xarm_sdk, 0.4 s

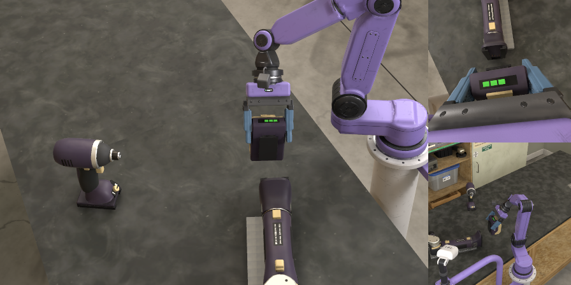R 338 -45 1116, 28 57 -77, 93 -37 6, 80. Camera 809 956 2290, -22 -65 -73, -92 40 -7
arm.set_servo_cartesian([337.9, -44.6, 1115.8, 175.2, -39.1, 71.1])
arm.set_gripper_position(727)

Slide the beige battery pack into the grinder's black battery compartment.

arm.set_servo_cartesian([335.3, -13.9, 1143.4, 173.5, -39.3, 69.9])
arm.set_gripper_position(635)
